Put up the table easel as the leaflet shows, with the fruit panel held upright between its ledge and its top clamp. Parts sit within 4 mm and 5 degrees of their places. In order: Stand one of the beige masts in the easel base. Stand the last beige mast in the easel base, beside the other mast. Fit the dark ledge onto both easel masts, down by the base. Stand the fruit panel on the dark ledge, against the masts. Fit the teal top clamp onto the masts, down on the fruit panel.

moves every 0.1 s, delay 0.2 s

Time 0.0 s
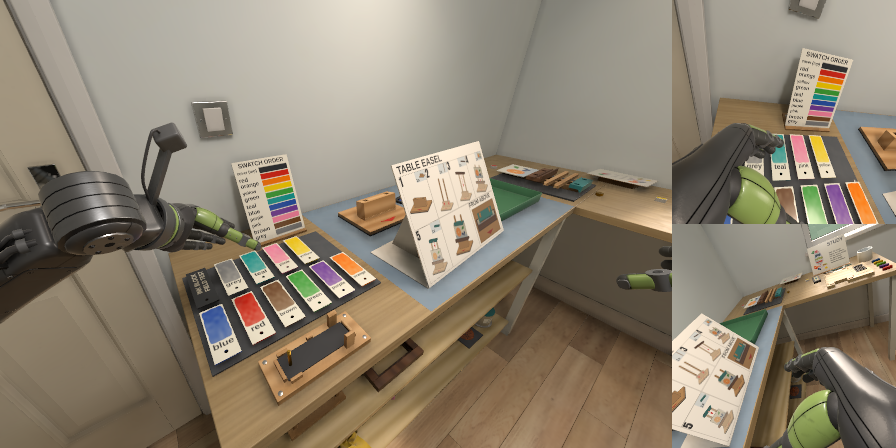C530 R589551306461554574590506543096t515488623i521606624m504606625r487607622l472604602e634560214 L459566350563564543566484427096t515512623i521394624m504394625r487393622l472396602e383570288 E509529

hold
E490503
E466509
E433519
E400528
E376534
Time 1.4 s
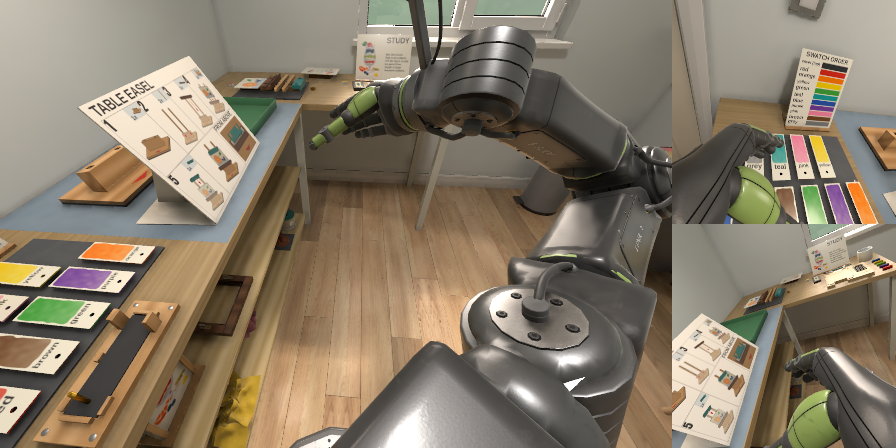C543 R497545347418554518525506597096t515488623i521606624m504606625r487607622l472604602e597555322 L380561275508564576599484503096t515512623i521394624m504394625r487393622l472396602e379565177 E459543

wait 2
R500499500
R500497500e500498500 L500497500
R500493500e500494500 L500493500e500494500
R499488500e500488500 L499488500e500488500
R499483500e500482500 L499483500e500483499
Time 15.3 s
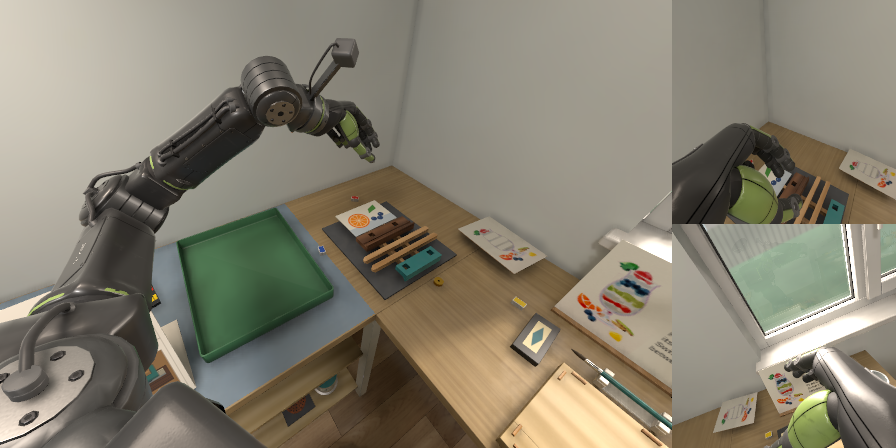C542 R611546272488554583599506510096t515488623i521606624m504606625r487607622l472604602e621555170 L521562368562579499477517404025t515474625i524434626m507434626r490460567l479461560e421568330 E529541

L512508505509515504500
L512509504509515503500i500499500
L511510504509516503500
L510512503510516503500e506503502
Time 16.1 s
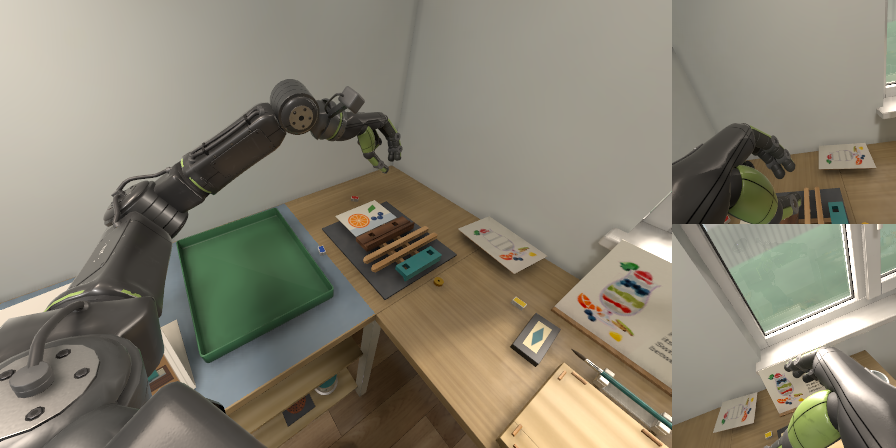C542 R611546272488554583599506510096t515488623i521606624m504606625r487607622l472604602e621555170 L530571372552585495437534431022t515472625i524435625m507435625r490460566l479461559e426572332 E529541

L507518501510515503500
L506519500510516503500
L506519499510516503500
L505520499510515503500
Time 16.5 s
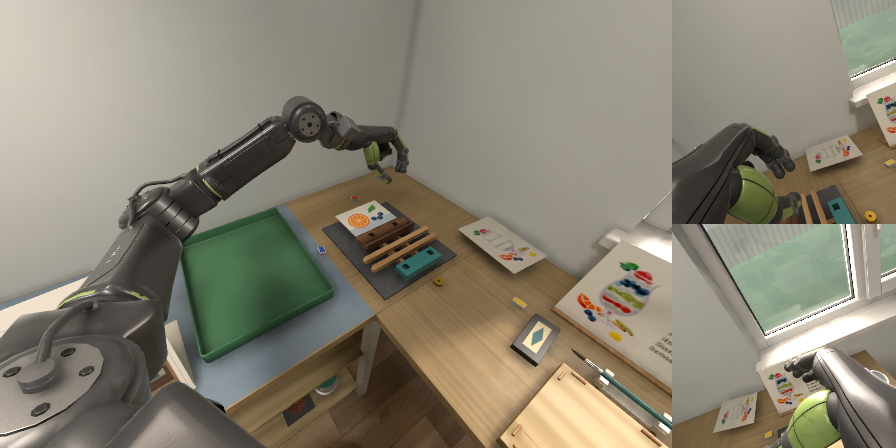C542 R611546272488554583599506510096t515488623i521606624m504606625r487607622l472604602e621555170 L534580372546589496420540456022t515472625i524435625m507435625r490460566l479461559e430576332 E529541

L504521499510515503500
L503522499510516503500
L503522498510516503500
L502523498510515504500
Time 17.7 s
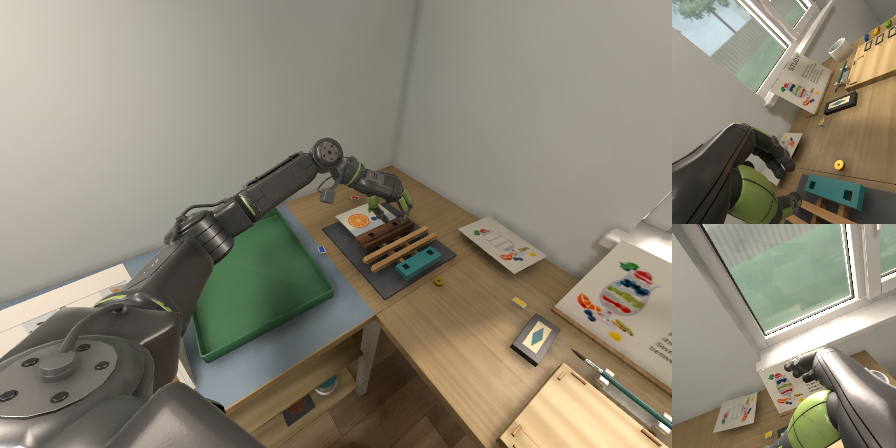C542 R611546272488554583599506510096t515488623i521606624m504606625r487607622l472604602e621555170 L536610371535593508410531531022t515472625i524435625m507435625r490460566l479461559e441587332 E529541

L494526496511515503500
L494526496510515503500
L494526497510515503500
L494525497510515503500
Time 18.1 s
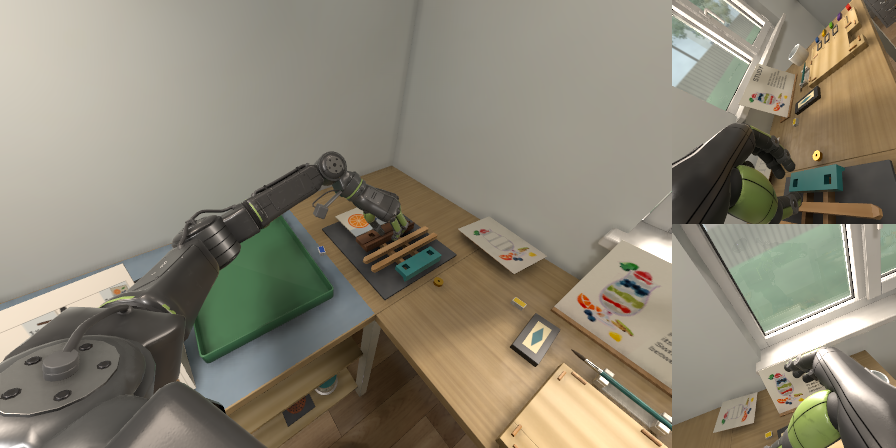C542 R611546272488554583599506510096t515488623i521606624m504606625r487607622l472604602e621555169 L534622369534593515419521555022t515472625i524435625m507435625r490460566l479461559e444590331 E529541

L494525498510516503500
L494524498509516503500
L495521499508514502500
L498517500506511501500
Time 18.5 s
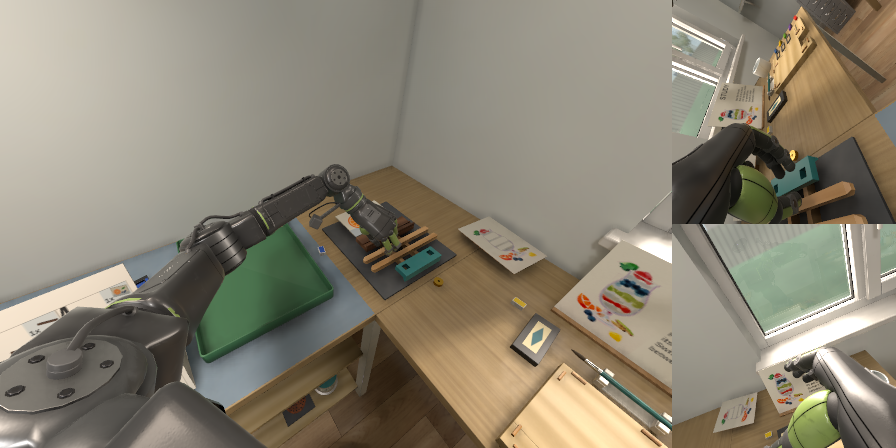C542 R611546272488554583599506510096t515488623i521606624m504606625r487607622l472604602e621555169 L532633369534592520434508575022t515472625i524435625m507435625r490460566l479461559e447592331 E529541

L499512500504508501500
L499507500503505501500
hold
L499500499500501500500
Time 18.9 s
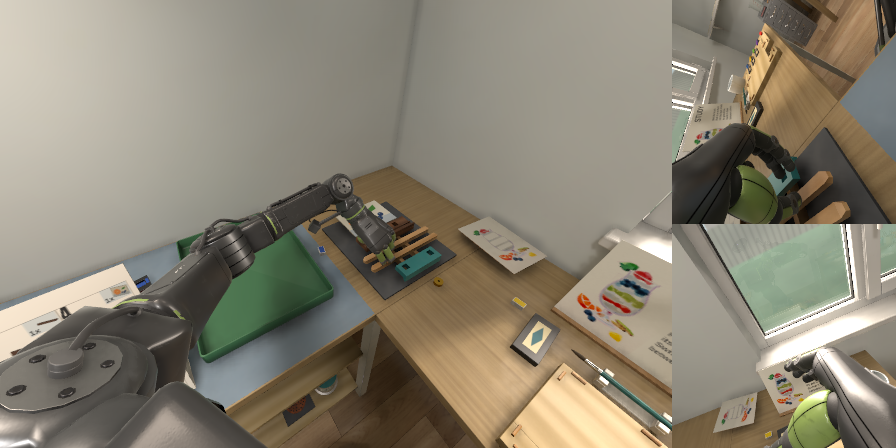C542 R611546272488554583599506510096t515488623i521606624m504606625r487607622l472604602e621555169 L532641369536591522446500584022t515472625i524435625m507435625r490460566l479461559e450593331 E529541

hold
hold
L500506501
L500513502
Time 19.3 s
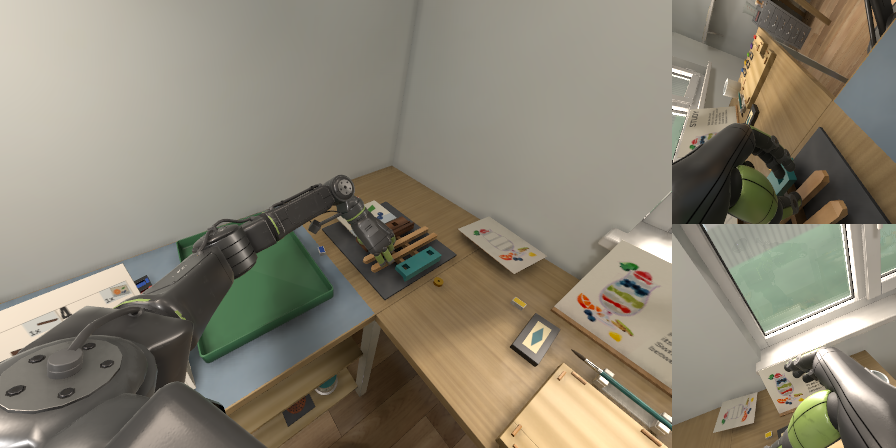C542 R611546272488554583599506510096t515488623i521606624m504606625r487607622l472604602e621555169 L532641369536591522447500585022t515472625i524435625m507435625r490460566l479461559e450593331 E529541

L501518502500500501500
L502519502
L502517501
L501513501
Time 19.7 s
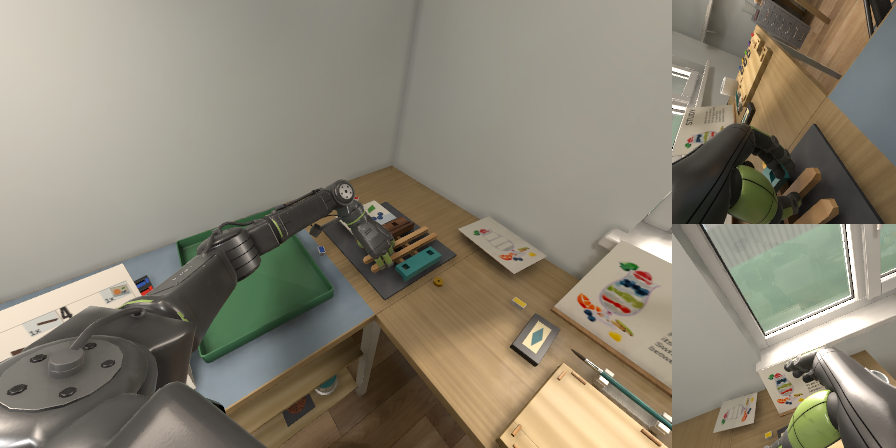C542 R611546272488554583599506510096t515488623i521606624m504606625r487607622l472604602e621555169 L532647370535591522447500585022t515472625i524435625m507435625r490460566l479461559e454595330 E529541

L500506500
hold
L499499500
hold
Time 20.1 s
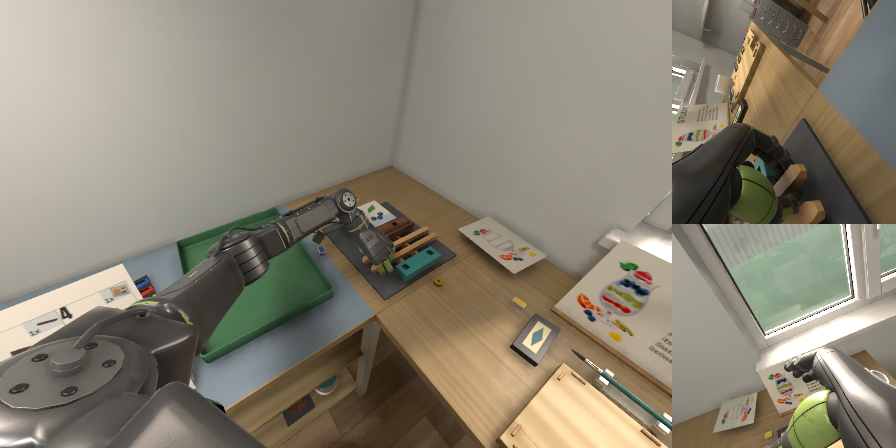C542 R611546272488554583599506510096t515488623i521606624m504606625r487607622l472604602e621555169 L533652370535591522447500585022t515472625i524435625m507435625r490460566l479461559e456596329 E529541

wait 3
L499498499
L498497499
hold
hold
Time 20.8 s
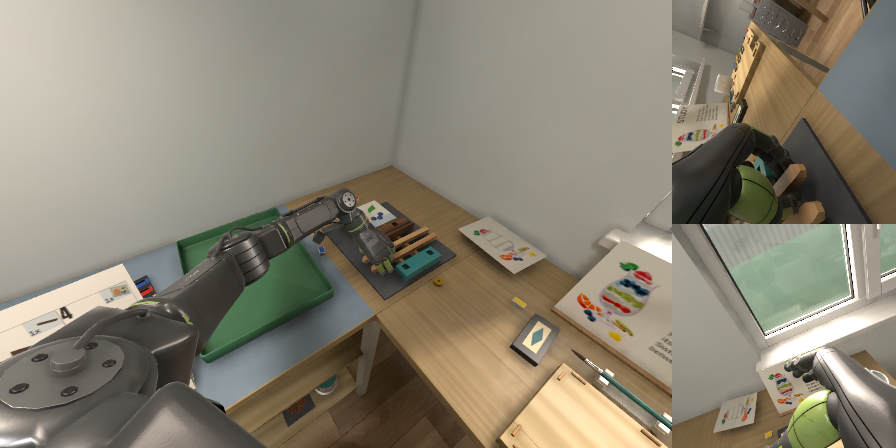C542 R611546272488554583599506510096t515488623i521606624m504606625r487607622l472604602e621555169 L533652370535591522447500585022t515472625i524435625m507435625r490460566l479461559e456596329 E529541

hold
L500501500
L500502500499500500500
hold
hold
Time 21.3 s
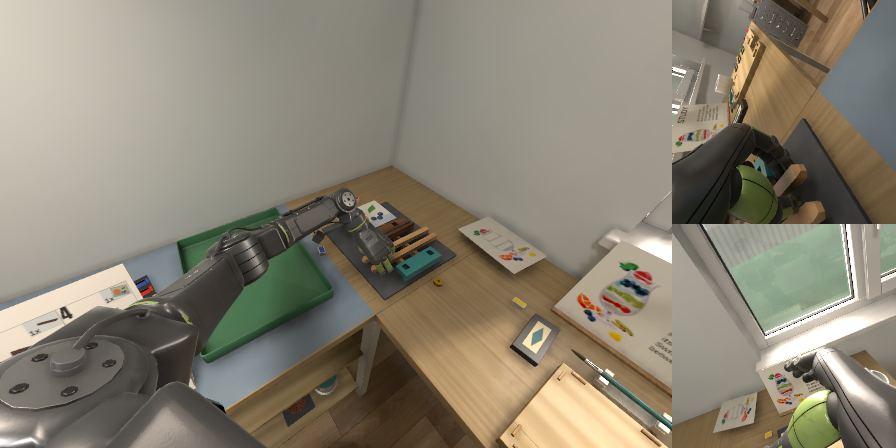C542 R611546272488554583599506510096t515488623i521606624m504606625r487607622l472604602e621555169 L533652370535591521447500585022t515472625i524435625m507435625r490460566l479461559e456596329 E529541

hold
L499499499t500494500i500504500m500505500
hold
Li500504500m500506500
Lt500497500i500504500
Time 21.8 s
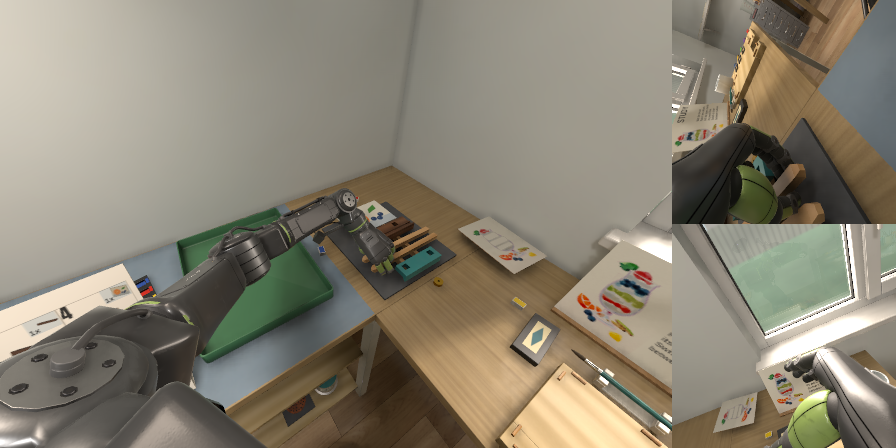C542 R611546272488554583599506510096t515488623i521606624m504606625r487607622l472604602e621555169 L533652370535591521447501585018t515469625i524437625m507437626r490460566l479461559e457596329 E529541

Lt500500499i500504500m500500499
Li500503500
Lt501488497i499503499m499506498l500500499
Lt502478493i498507497m499511496r500500497l500500497
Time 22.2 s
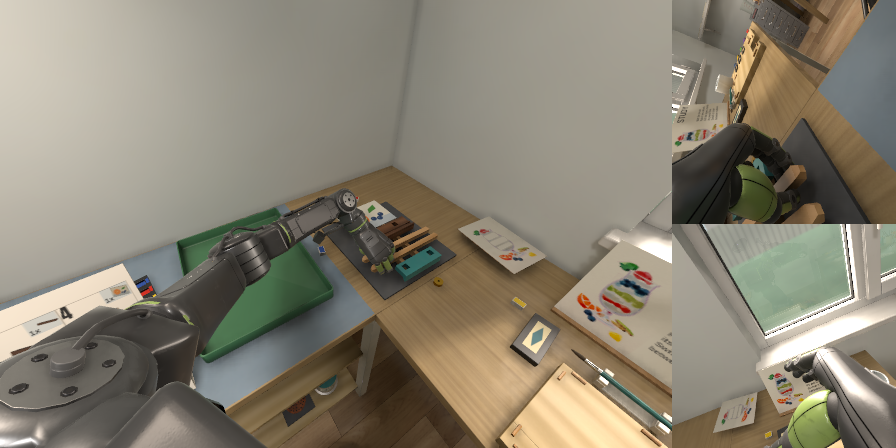C542 R611546272488554583599506510096t515488623i521606624m504606625r487607622l472604602e621555169 L533652370535591521447501585015t515469625i524440626m507439625r490460566l479461559e457596329 E529541

L499498499t503472489i498510495m499514494
L499492499t503474490i498512496r500500497l501499497e495495502
L498485499i498512496r500500497l501499498
L498481499500500499500l501499498
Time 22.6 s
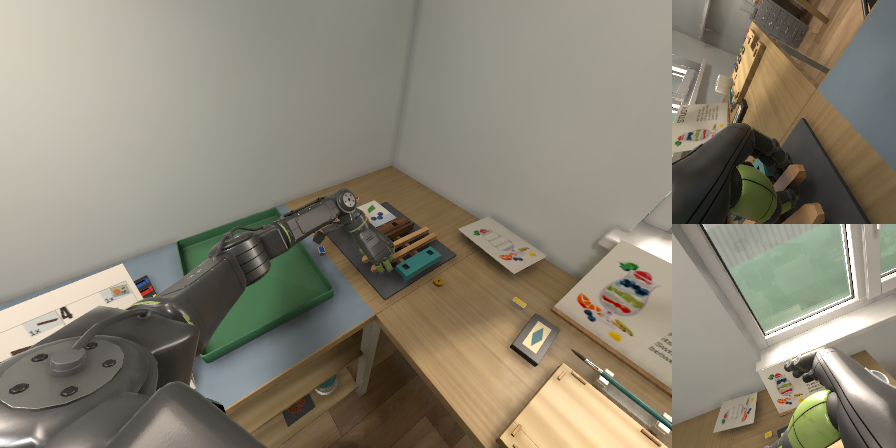C542 R611546272488554583599506510096t515488623i521606624m504606625r487607622l472604602e621555170 L533651370535591521447501585011t515466624i524440625m506440625r490460563l479461557e456595330 E529541

L499481499r500500497l500500498
L499488499
Lr500499497l500500498
L499499500
